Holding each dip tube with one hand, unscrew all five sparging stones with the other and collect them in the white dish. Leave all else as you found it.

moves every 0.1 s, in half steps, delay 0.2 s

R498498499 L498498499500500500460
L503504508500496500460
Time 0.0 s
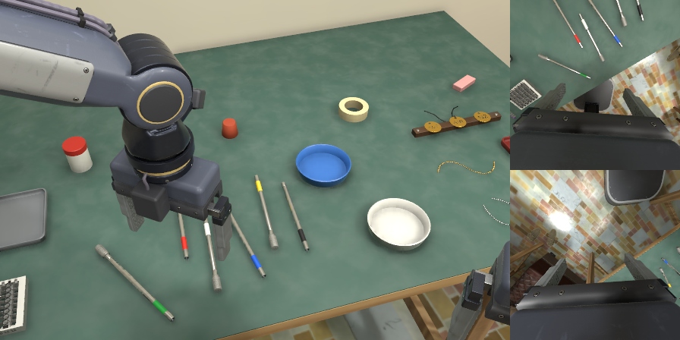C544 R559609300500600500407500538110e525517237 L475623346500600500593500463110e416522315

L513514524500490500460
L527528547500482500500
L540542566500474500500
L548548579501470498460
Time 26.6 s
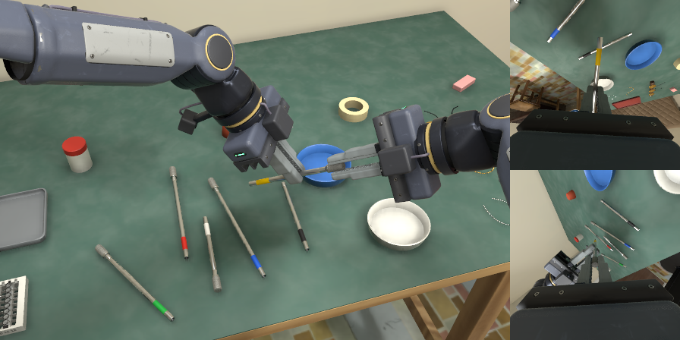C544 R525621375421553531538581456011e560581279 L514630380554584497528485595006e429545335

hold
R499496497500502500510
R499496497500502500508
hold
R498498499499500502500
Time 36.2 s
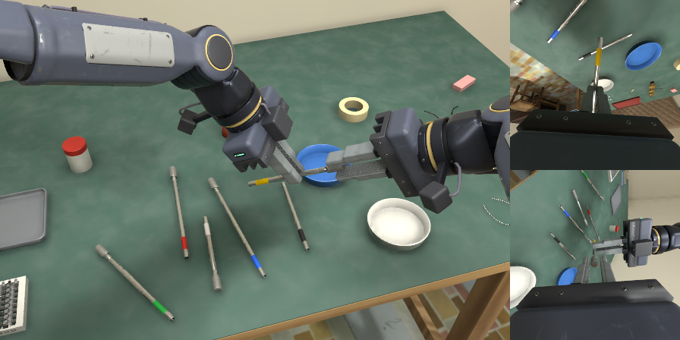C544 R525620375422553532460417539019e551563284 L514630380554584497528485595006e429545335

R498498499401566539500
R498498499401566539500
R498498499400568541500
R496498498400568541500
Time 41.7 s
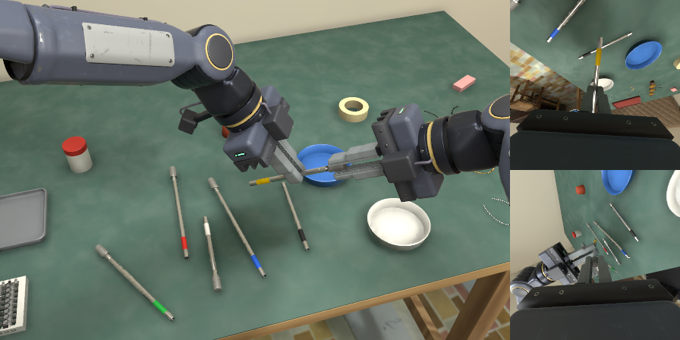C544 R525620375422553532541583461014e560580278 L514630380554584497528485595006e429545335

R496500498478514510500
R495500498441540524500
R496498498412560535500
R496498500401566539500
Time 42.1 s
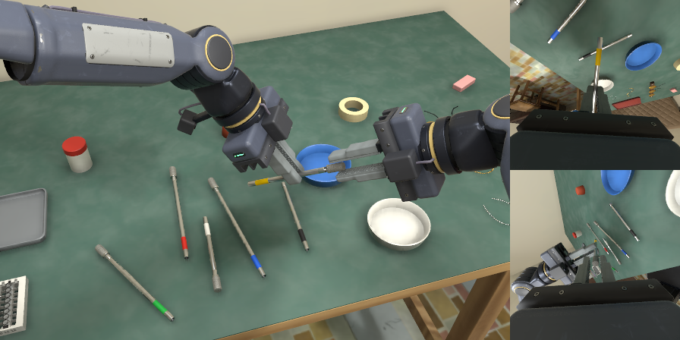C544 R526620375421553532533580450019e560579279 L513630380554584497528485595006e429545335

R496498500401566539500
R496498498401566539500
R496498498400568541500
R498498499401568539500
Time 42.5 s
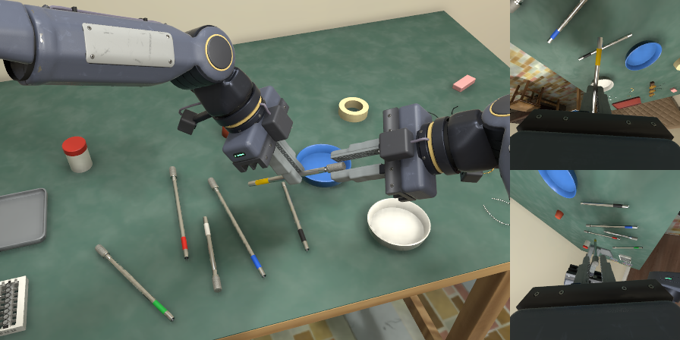C544 R525620375421553532482529406019e558573280 L514630380554584497528485595006e429545335

R498498499401566539500
R496498498401566539500
R496498498400568541500
R496498498401566539500
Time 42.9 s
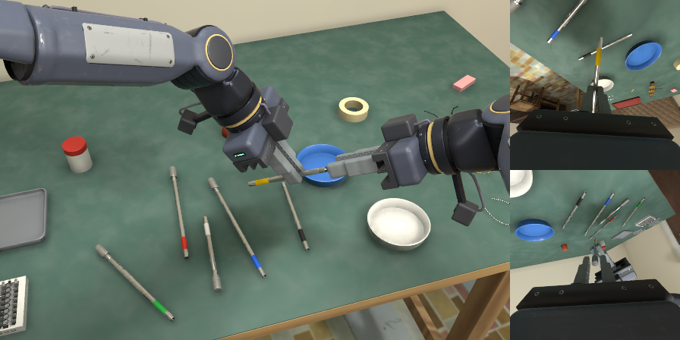C544 R525620375421553532442455432019e555568282 L514630380554584497528485595006e429545335

R496500498400566541500
R498498499400566541500
R499498497401568539500
R497498497399568540500e487490509
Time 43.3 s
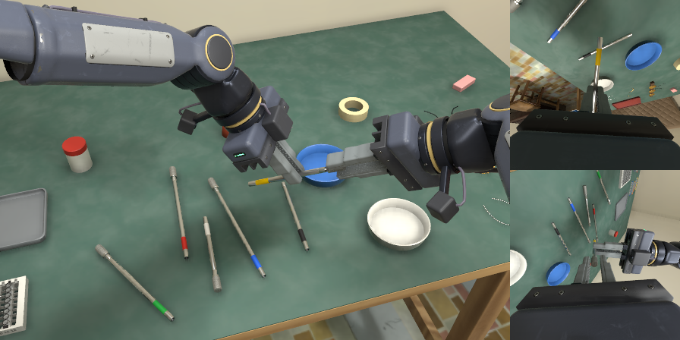C544 R525620375421553532447416508019e551564284 L514630380554584497528485595006e429545335

R495498498401566539500
R498500499403566540500
R498498499401566539500
R496498498401566539500
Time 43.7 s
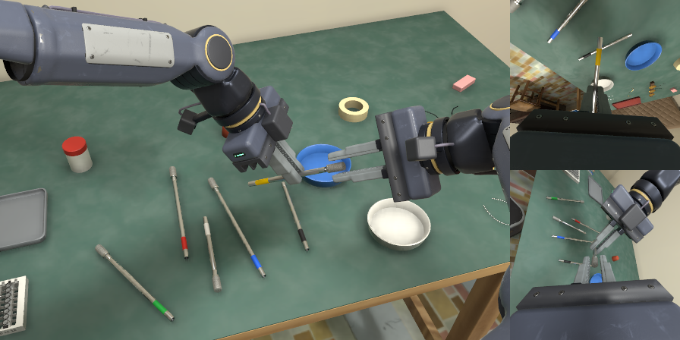C544 R525620375421553532492440580019e548561286 L514630380554584497528485595006e429546335

R496498500403566540500
R496500498403566540500
R496500498401566539500
R498498499399568538500
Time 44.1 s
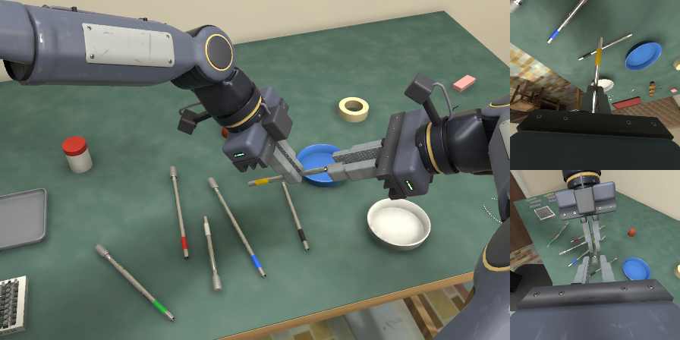C544 R525620375421553532547519586019e545559289 L514630380554584497528485595006e429546335

R498498499401566539500
R496498498400568541500
R496498498401566539500
R496498498401566539500
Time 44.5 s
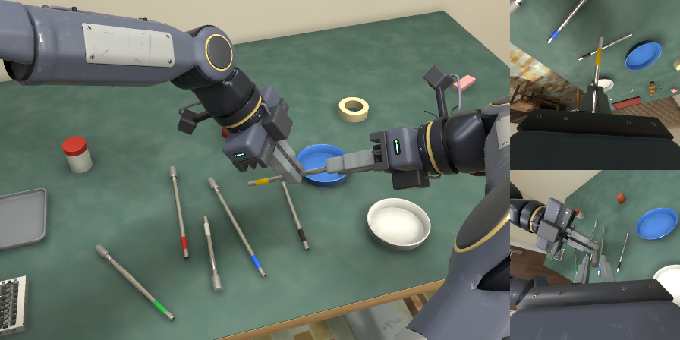C544 R525620375421553531561572532019e541557291 L514630380554584497528485595006e429546335

R498498499422554531481
R498500499459528517500
R499498497488508503500
hold
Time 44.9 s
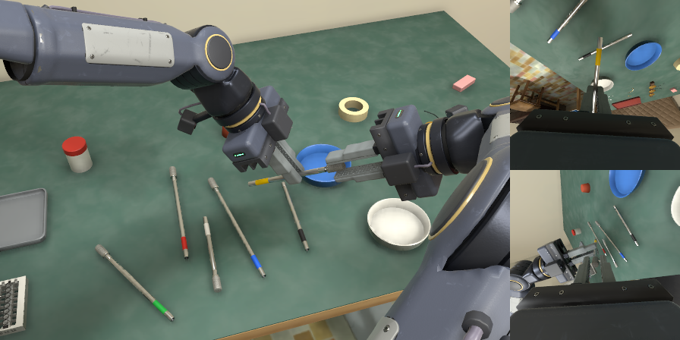C544 R525620375421553532540583461019e538556293 L514630380554584497528485595006e429546335

hold
R496498498
hold
hold
R498498499540474485500
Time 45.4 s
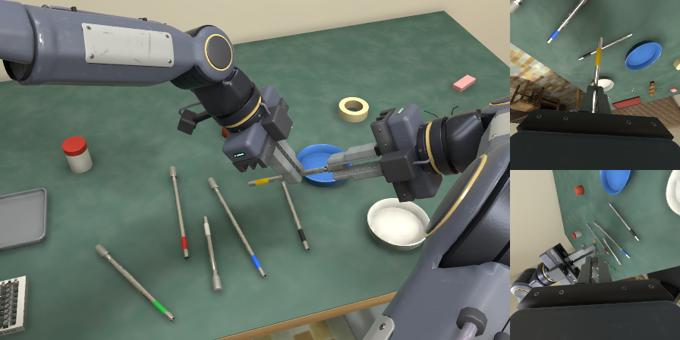C544 R525621375422553532539582459011e538555293 L513630380554584497528485595006e429545335

R498498499579446470500
R499498497599432461500
R499498497600434459500
R499496497601434460500
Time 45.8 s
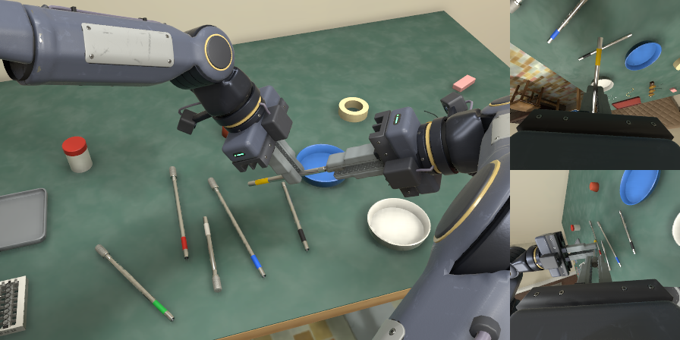C544 R525621375421553531559580511011e540557292 L513630380554584497528485595006e429545335

R498496499599434461500
R498498499599434461500
R498498499599432461500
R499498497599432461500
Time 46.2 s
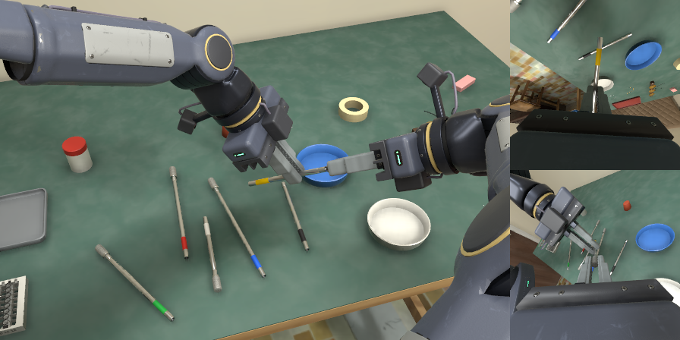C544 R525620375422554532552528581011e544558289 L514630380554584497528485595006e429545335

R499496497601432462500
R499496497601432460500
R498496499599434461500
R498496499601432462500
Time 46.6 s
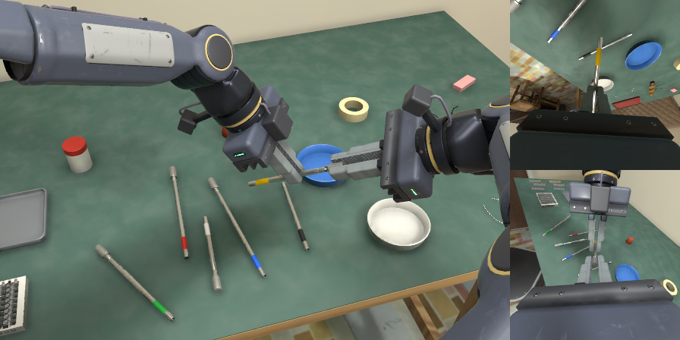C544 R525620375422553531506456589011e547560287 L514630380554584497528485595006e429545335

R498498499601432462500
R499496497599434461500
R499496497601434460500
R499496497601432460500
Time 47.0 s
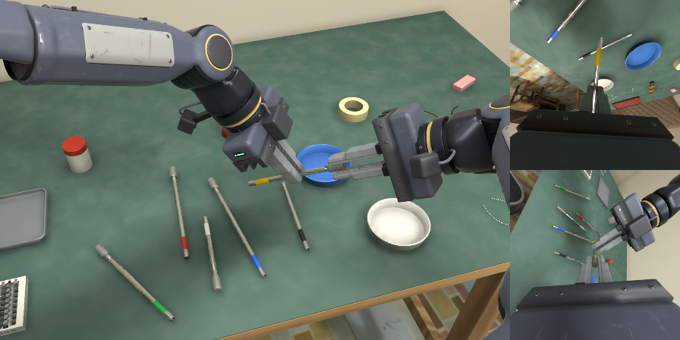C544 R525620375422554531450416520011e551563285 L514630380554584497528485595006e429545335

R499498497598434463500e520530489
R501496498601432460500
R501496498599434461500
R498496499601432462500
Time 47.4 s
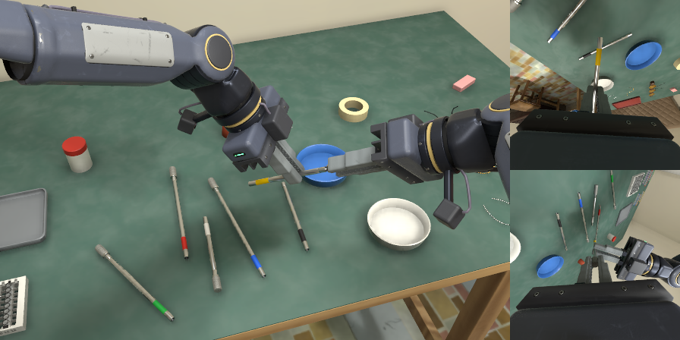C544 R525620375422553531439440449011e554568282 L514630380554584497528485595006e429545335

R498496499601434462500
R499496497601434462500
R499496497599434461500
R499496497599434461500
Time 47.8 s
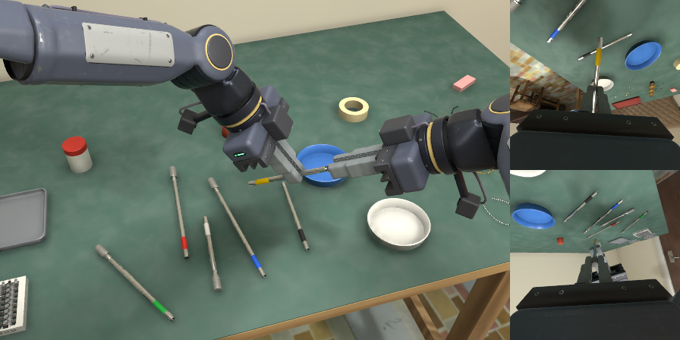C544 R525620375421553532469510406011e557573280 L514630380554584497528485595006e429545335

R499496497601432460500
R501496498599434461500
R501496498593438465500
R501496498560460479500
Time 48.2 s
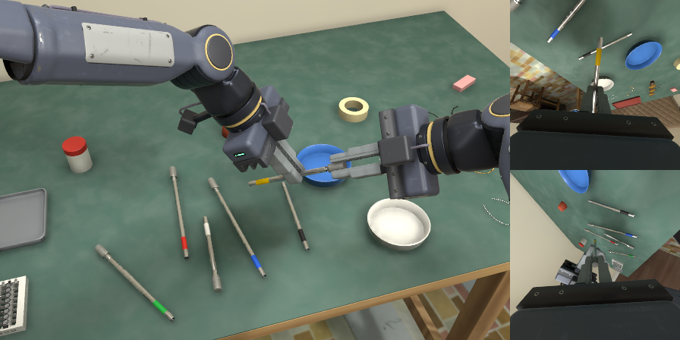C544 R525620375422554531523572434011e560578279 L514630380554584497528485595006e429545335

R499496497524484491500
R499496497505498498500
hold
hold
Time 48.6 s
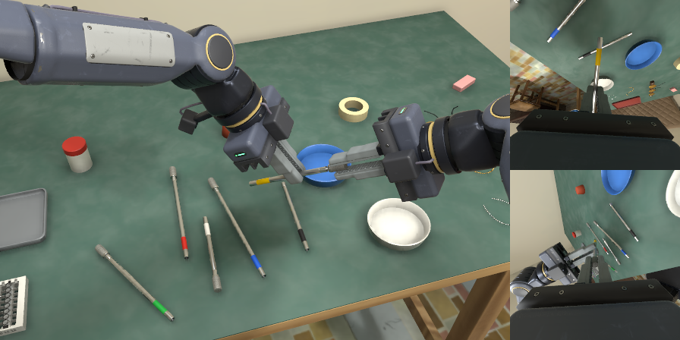C544 R526620375422553532541583461011e560580279 L514630380554584497528485595006e429545335

R499496497499502502510
R499496497499502502508
hold
hold
hold
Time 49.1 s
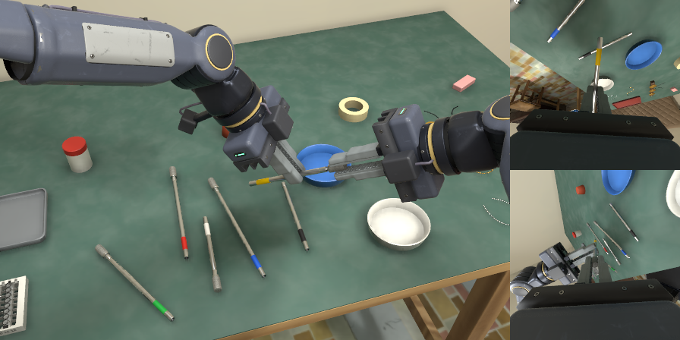C544 R526620375421553532540583461016e560580278 L514630380554584497528485595006e429545335

hold
R496500498493504501500
R496500498460526515500
R496498500425550530500
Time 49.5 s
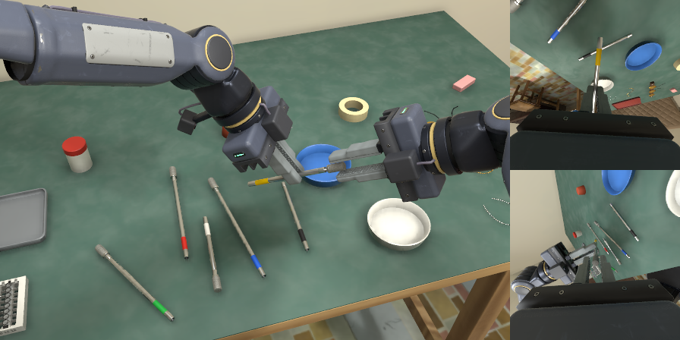C544 R526620375421553532539583459019e560580278 L513630380554584497528485595006e429545335

R497498501404564538500
R496496498401566539500
R496498498400568541500
R496498498401568539500
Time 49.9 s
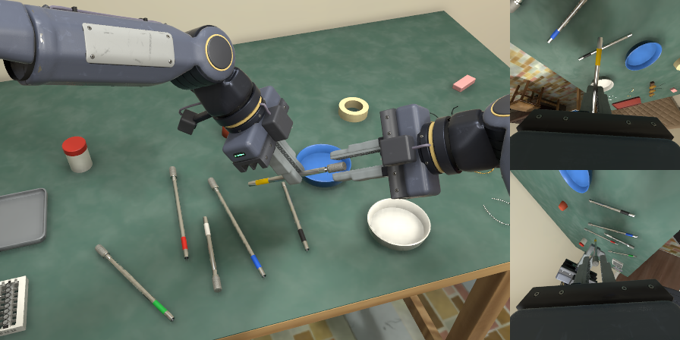C544 R526620375421553532495546411019e558575280 L514630380554584497528485595006e429545335

R496500498399568540500
R498498499400566541500e486484511
R496498498401566539500
R498498499401566539500
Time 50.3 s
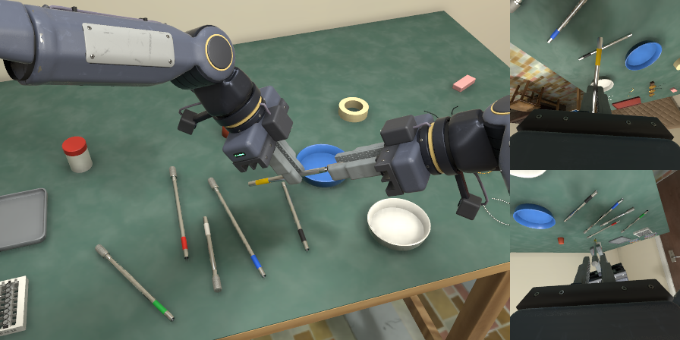C544 R525620375421553532448472419019e556570281 L514630380554584497528485595006e429545335

R496498498400568541500
R496500498401566539500
R496498498401566539500
R498498499401566539500
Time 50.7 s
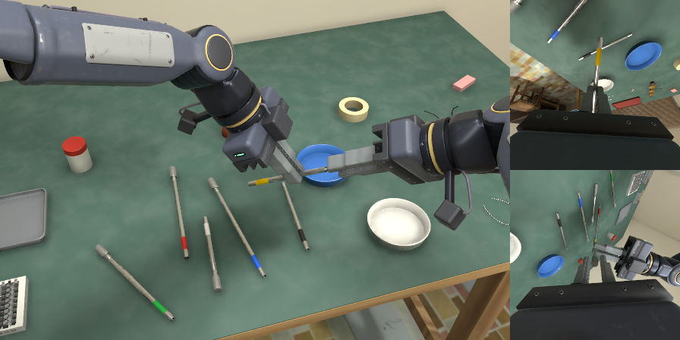C544 R525620375421553532441420488019e553565283 L514630380554584497528485595006e429545335

R498498499401566539500
R496498498403566540500
R496498498400568541500
R496498498401568539500
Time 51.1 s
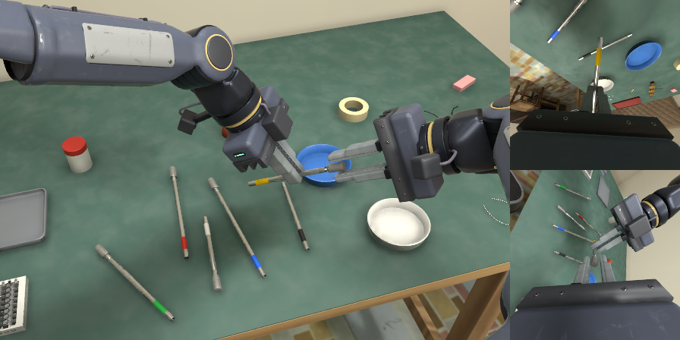C544 R525620375421553532478428566019e549562286 L514630380554584497528485595006e429545335

R498498499400568541500
R496498498399568540500
R496500498400566541500
R496498498400566541500
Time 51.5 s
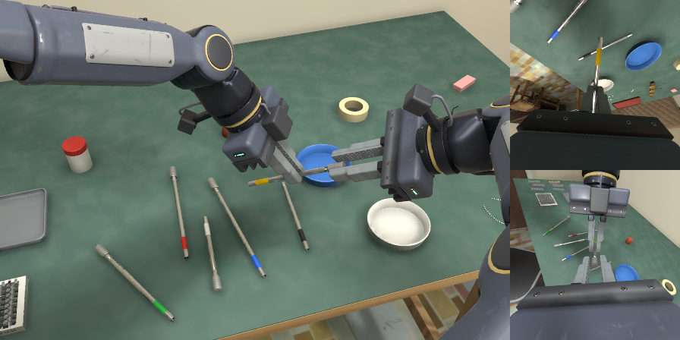C544 R525620375421553532532490594019e545559288 L514630380554584497528485595006e429545335

R499500497401568539500
R496498498401568539500
R496498498401568539500
R496498498399568540500
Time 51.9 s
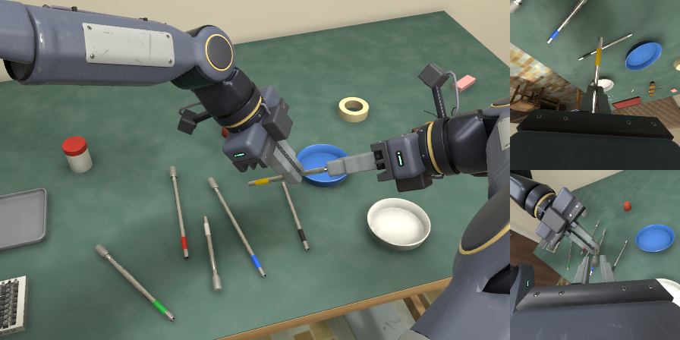C544 R525620375422553532561559552019e542557290 L514630380554584497528485595006e429545335

R498498499400566541500
R498498499408562538481
R498500499438542525500
R496498498476516509500
